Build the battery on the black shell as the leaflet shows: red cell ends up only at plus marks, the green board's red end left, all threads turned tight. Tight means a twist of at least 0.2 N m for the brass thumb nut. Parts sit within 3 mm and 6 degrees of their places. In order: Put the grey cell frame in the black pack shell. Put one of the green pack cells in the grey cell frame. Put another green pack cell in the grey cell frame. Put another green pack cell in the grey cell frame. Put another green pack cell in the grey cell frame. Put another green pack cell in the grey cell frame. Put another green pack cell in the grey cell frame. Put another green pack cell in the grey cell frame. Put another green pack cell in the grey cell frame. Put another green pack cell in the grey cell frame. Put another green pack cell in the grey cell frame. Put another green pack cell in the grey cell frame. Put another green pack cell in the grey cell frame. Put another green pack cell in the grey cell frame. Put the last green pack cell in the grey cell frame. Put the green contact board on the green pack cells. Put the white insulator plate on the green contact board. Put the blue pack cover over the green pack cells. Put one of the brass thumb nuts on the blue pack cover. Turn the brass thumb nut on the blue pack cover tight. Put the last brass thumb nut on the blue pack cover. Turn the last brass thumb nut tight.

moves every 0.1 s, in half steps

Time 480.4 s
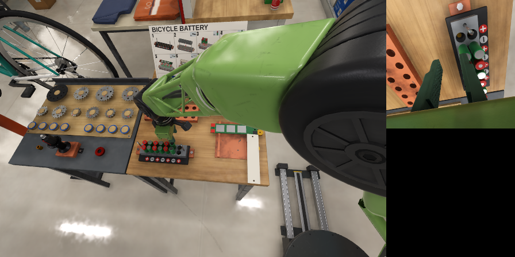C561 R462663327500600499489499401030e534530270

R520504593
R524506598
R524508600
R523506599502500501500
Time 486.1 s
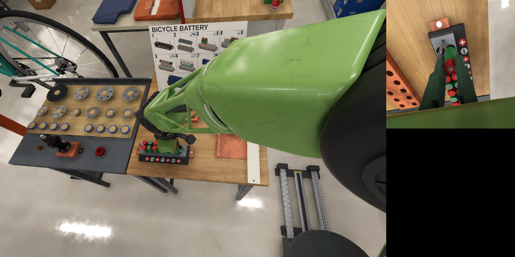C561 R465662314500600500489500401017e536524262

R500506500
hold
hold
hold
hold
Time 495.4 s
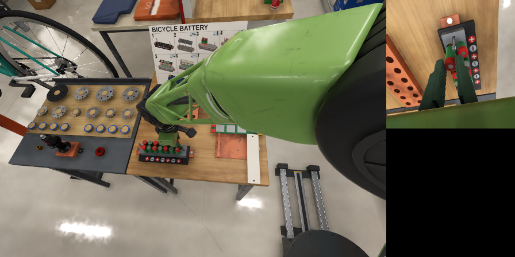C561 R466661320500600501489501401017e537524265

R500500500
hold
R500500500
hold
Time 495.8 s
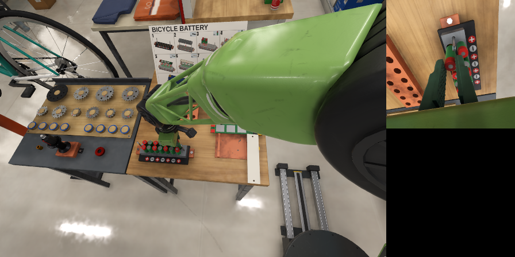C561 R466661320500600501489501401017e537524265

R501502498
R501504498
R500506500
R500510500
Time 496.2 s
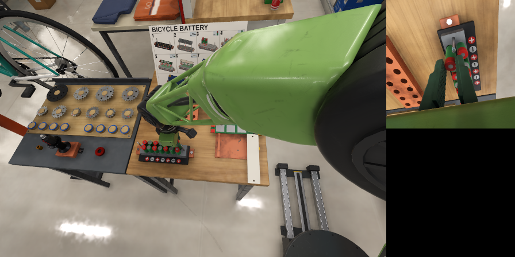C561 R466662320500600501489501401017e537525265

R500512500
R500510500
R500510500
R500512500
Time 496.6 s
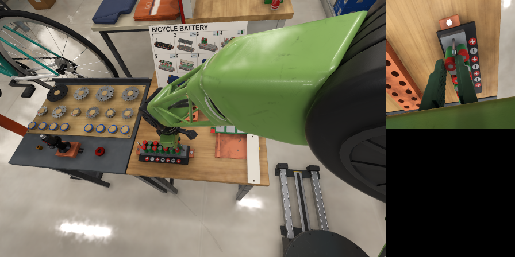C561 R466664319500600501489500401017e536526266

R500512500
R500510500
hold
R500502500
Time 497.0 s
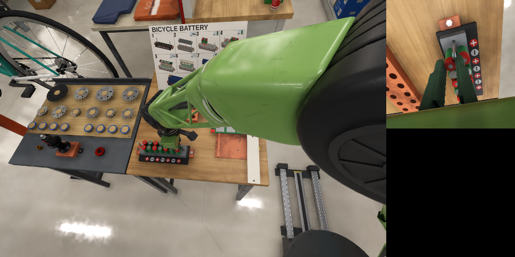C561 R466666320500600501489501401017e535527266

hold
hold
R500500500500500500510
R500500500500500500507
hold
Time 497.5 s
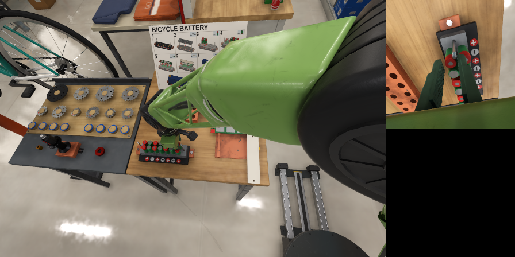C561 R466666320500600501489501401023e535527266

hold
R500494500
R500482500
R503458502500500500531
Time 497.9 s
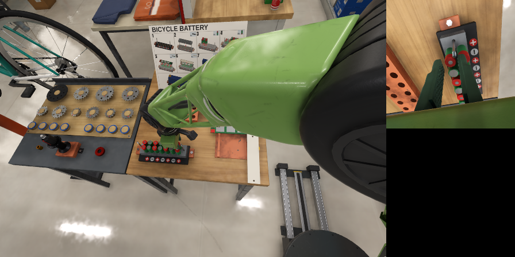C561 R466664319500600500489500401024e536526266

R509430504
R534438511
R570480520
R594520532
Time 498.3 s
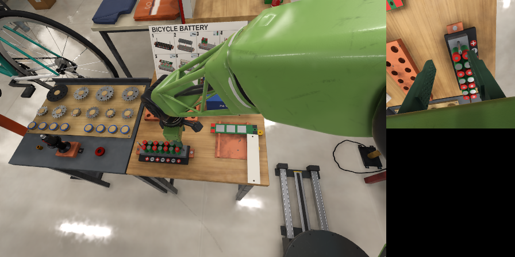C561 R474654322500600501489501401055e544519265

R602532534
R602534532
R602534532
R602534532
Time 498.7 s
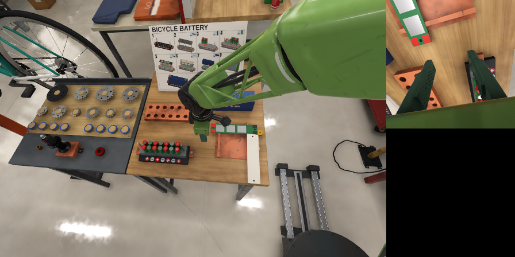C561 R493661328500600500489500401055e554516271

R603534533500500500500
R602534532
R597534531
R588532527
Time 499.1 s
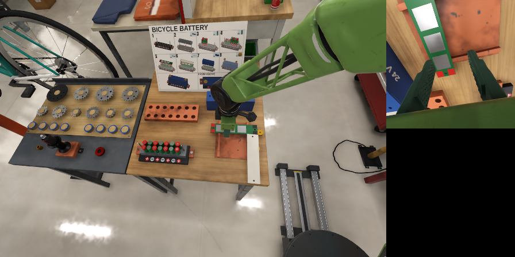C561 R517669336499600500489500401055e563516279

R575526524
R554518517
R532510509
R516506506
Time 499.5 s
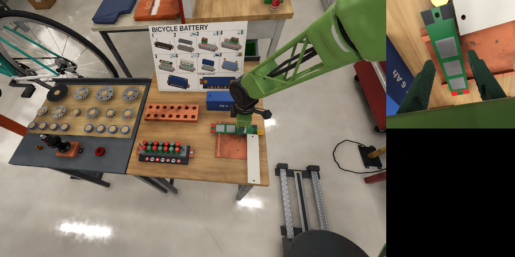C561 R529673340499600500489500401055e569516284

R508502503502500501500
R503502502
hold
R500500500
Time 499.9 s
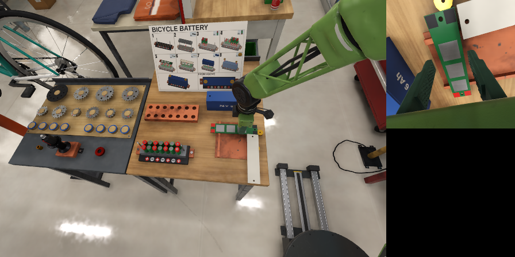C561 R531674340499600501489501401055e570516284

hold
hold
R500512500499500497500
R500524500
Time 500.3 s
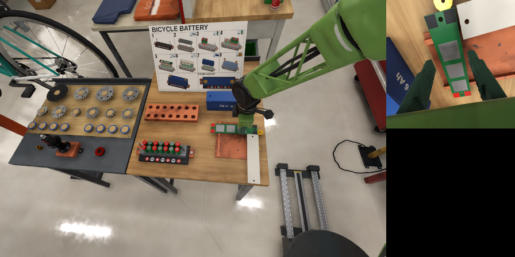C561 R531674340499600501489501401055e569517285

R500530500498500499500
R501526498498500499500
R500522500
R500520500
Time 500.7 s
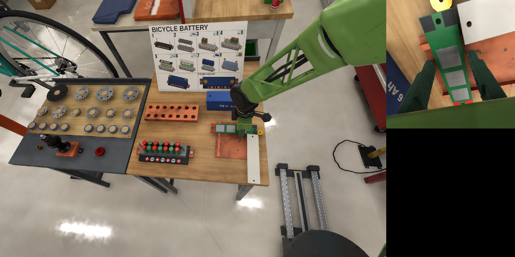C561 R531680340500600500489500401055e567520288

R500512500
hold
hold
R500498500500500500483
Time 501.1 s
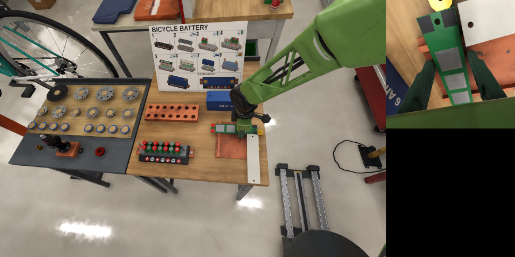C561 R531682340500600500489500401055e566521288

hold
hold
hold
hold
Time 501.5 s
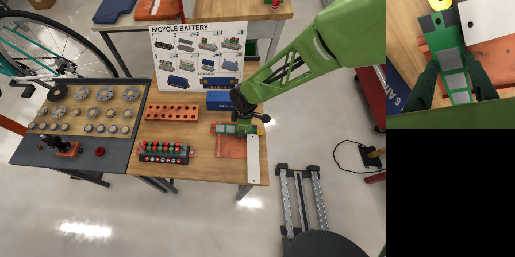C561 R531682340500600500489500401046e566521288

hold
R500498500
R500488500500500500490
R498472499
R489446498
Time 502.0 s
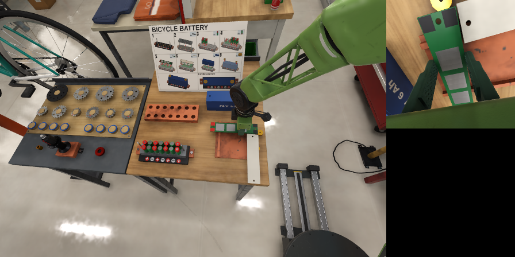C561 R530679340500600500489500401046e567519287

R474430492
R445434485
R419450477
R401468472
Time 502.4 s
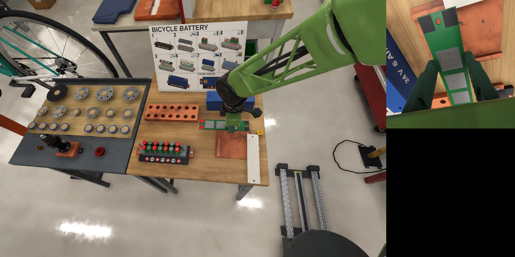C561 R517665336501600500489500401046e565514278

R397478470
R395486471
R396486469
R396484469
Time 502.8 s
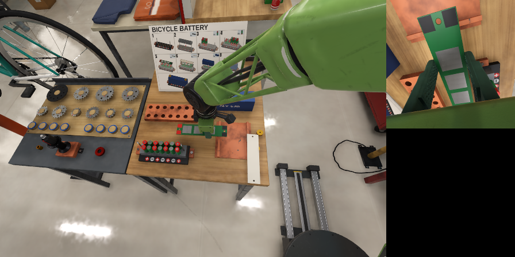C561 R494661329501600500489500401046e554517272

R396486472
R396486472501500503500
R396484469
R398484468
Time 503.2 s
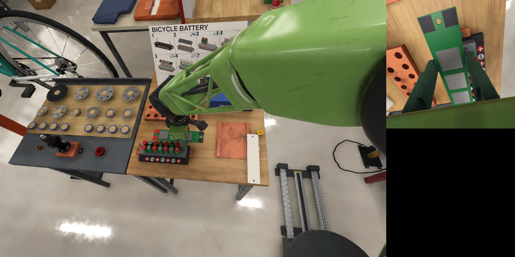C561 R472658323500600500489500401046e543521267

R403488472
R419494477
R439502483
R465510491
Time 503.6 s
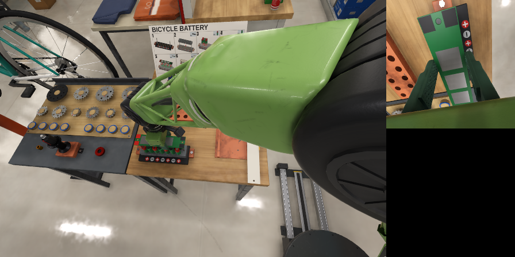C561 R457657319500600500489500401046e533526264

R485512497
R496510499
R498506499
R501502498
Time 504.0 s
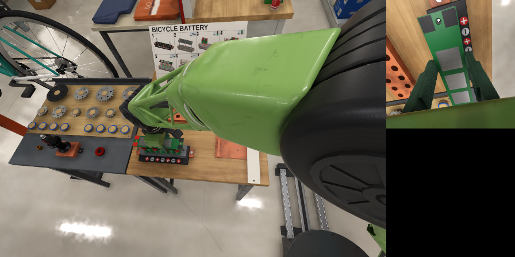C561 R455659318500600500489500401046e532528264

hold
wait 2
R500502500
R500504500
R500506500498498499500
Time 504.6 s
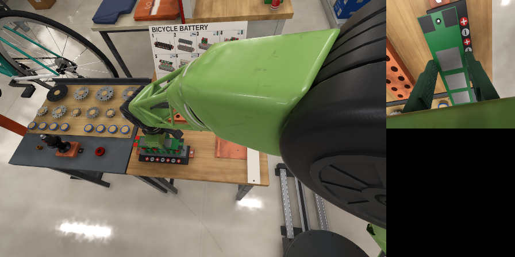C561 R455659318500600500489500401046e532528264

R500508500
R500512500
R500512500
R500510500
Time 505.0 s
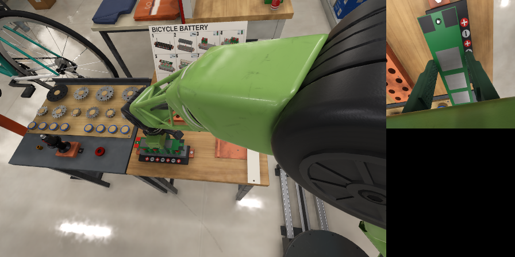C561 R455662318500600500490500401046e531530265

R500510500
R500510500
R500512500
R500512500
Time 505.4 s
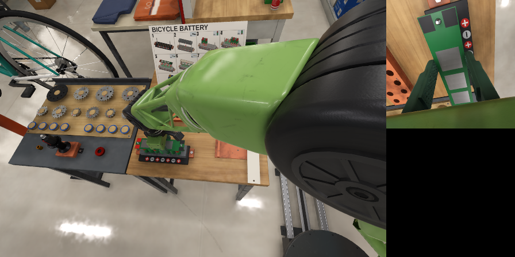C561 R455664318500600500490500401046e530531265

R500510500
R500506500
hold
hold
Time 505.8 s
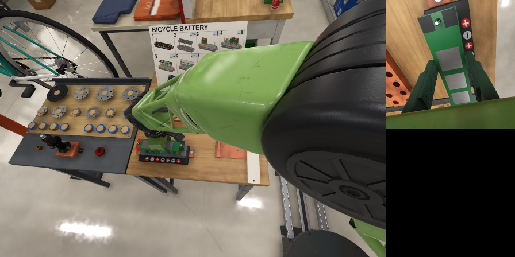C561 R455665318500600500490500401046e529531266

R500504500500500500512
hold
R500502500
hold
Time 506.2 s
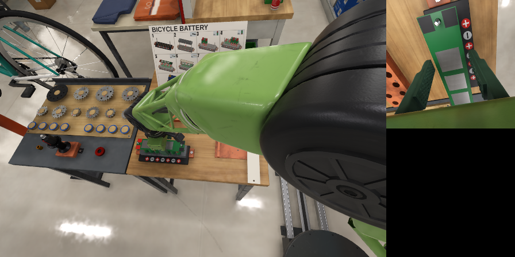C561 R455666318500600500490500401058e529531266

R500494500
R501484498500502500500
R512474496500508500497
R539472492499522502500
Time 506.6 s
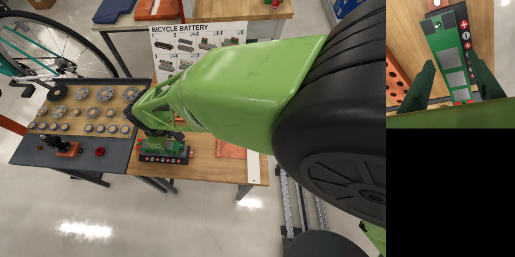C561 R457662318500600500485500401055e531529265

R568480485498536503500
R590498481497546505500
R600514480497552505500
R604520478497556505500
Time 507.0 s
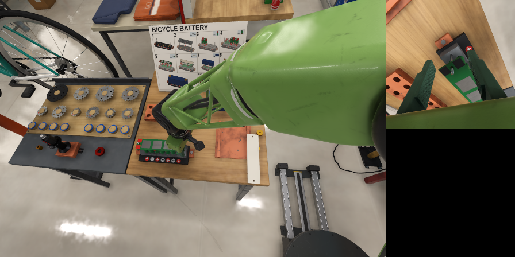C561 R477663314496600498452497412055e542519263

R604520478498556503500
R604520478498556503500
R604520478497556505500
R604518478497554505500
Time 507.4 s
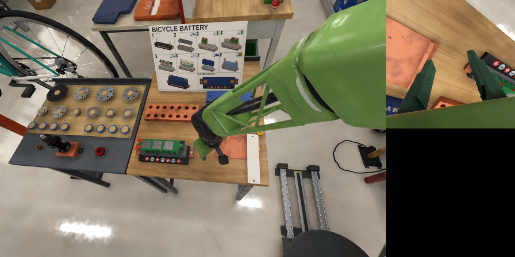C561 R499667309491600499420493440055e554512263

R603520479496554502500
R602520477496556502500
R602520477497556505500
R600520480497552505500
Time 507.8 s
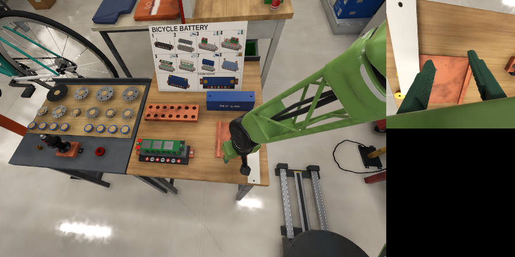C561 R521671304488599501403488478055e564507264

R593518483498548503500
R577516486499540502500
R557510487499530502500
R536508493497520501500
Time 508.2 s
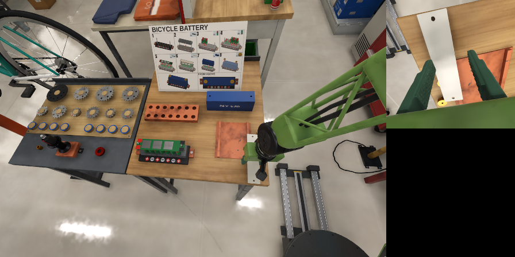C561 R535674301486599504401486503055e572504266

R521504494497512501500
R509504497
R506502499
hold
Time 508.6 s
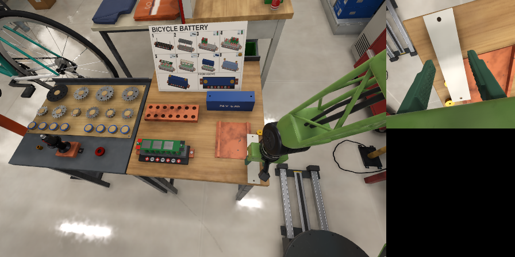C561 R538675301486599503401486509055e573504267

hold
hold
R500512500
R500522500500502500500
R501528503
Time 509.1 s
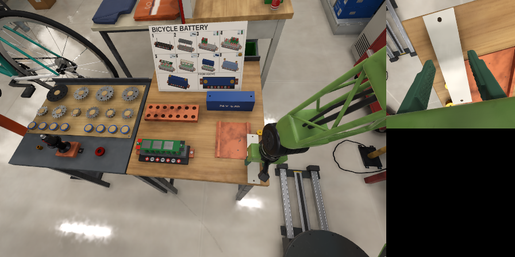C561 R538677301486599503401486509055e571506268

R500528500
R500526500
R498520499500500500483
R500508500
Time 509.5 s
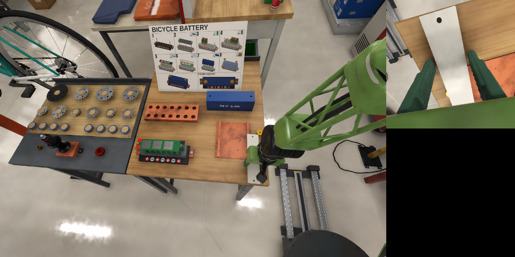C561 R538682301486599503401486510055e568509272

hold
R500500500
hold
hold
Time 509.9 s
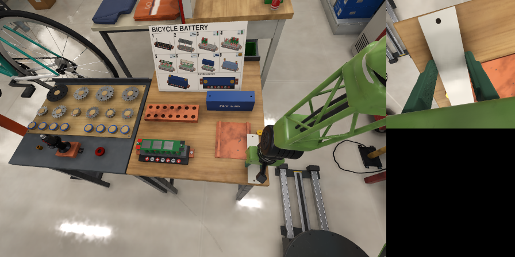C561 R538683301486599503401486510046e568510273

R500498500500500500490
R500488500
R500472500
R500450500
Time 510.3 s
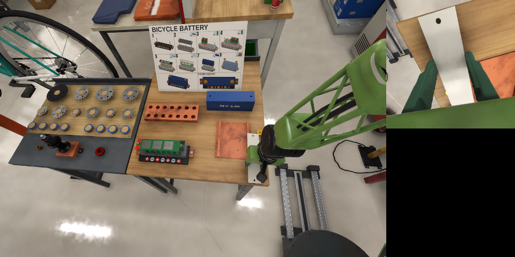C561 R538681301486599503401486510046e570508270

R500436500
R489430502501492498500
R460432509499478497500
R431444514501464496500
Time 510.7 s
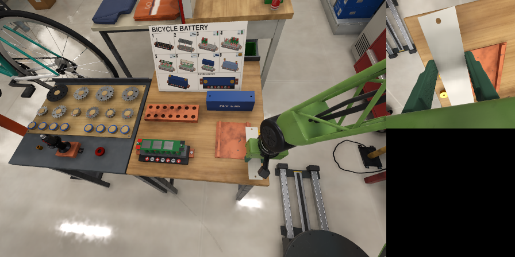C561 R534665302487599502401487502046e576500260

R408468518500452493500
R396486520500446493500
R392492522499442494500
R393490520501442496500
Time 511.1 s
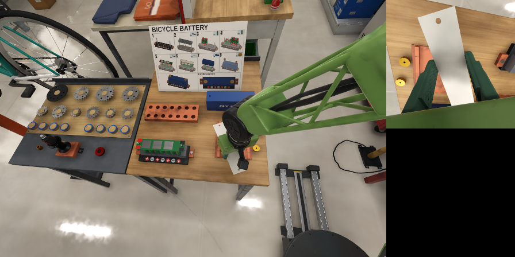C561 R516661305492600499405492469046e566504259

R394492523502442494500
R394492523502442494500
R394492523500444493500
R395490521500444493500
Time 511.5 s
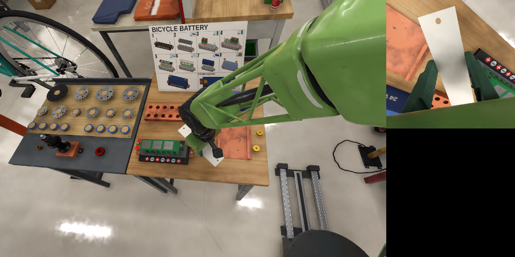C561 R490658311499600496431497428046e552512261

R394492523502442494500
R395490524501444496500
R398492523501446496500
R407496520501450496500
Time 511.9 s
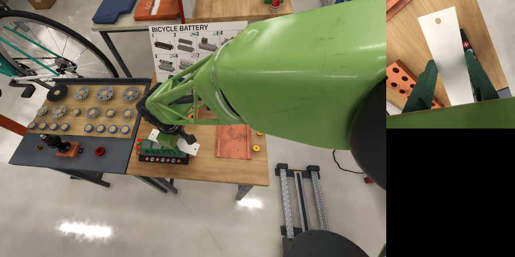C561 R470656315505600497462499408046e538522263

R424502517501458496500
R446508512501470496500
R472514506501486498500
R491514503502496501500
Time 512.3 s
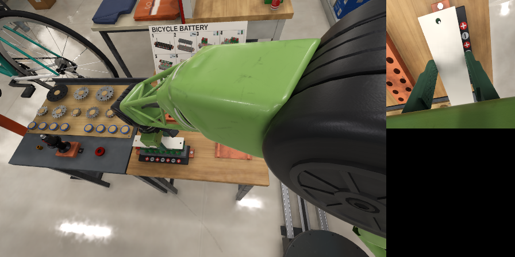C561 R455658318509600499489500401046e529531264

R499508502
hold
hold
hold
R502502501
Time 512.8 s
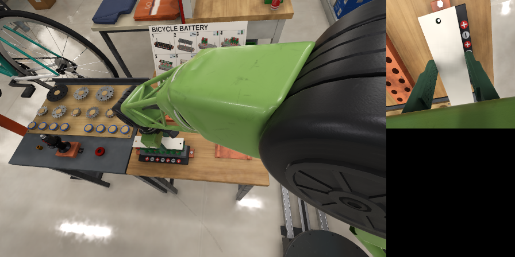C561 R455659318508600499489500401046e529531264

hold
R502504501499500502500
R500508500
R500512500
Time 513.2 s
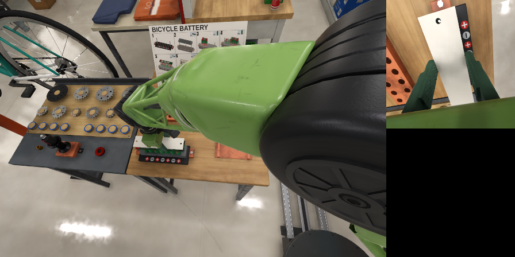C561 R456660318507600499489500401046e529531265

R501512498
R501510498
R500510500
R499512502
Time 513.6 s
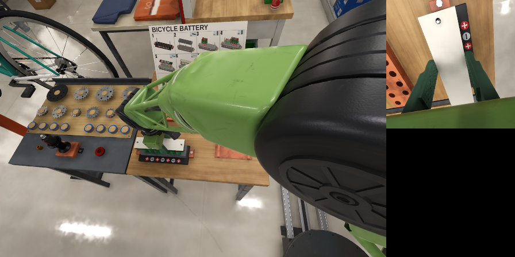C561 R456662318508600499489500401046e528532265

R500512500
R500510500
R500506500
hold
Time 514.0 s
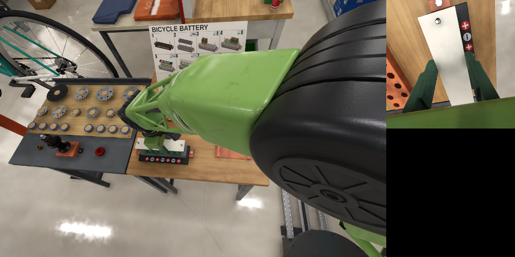C561 R456664318508600499489500401046e527533265

hold
R500500500
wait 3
R500500500500500500512
hold
hold
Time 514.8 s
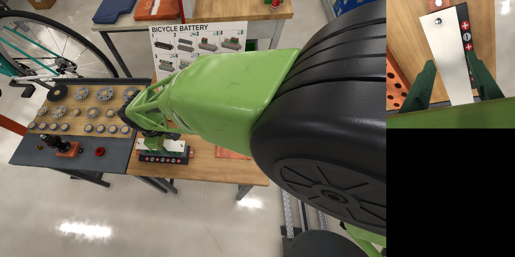C561 R456664318507600499489500401058e527533265

hold
R500498500
R500486500
R507476507500500500512
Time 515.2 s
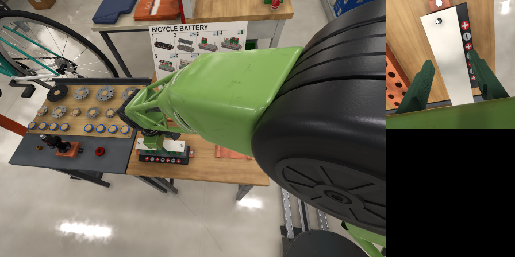C561 R456662318508600499489500401060e528532265

R527466520
R548468537
R568482550501500503500
R578496559
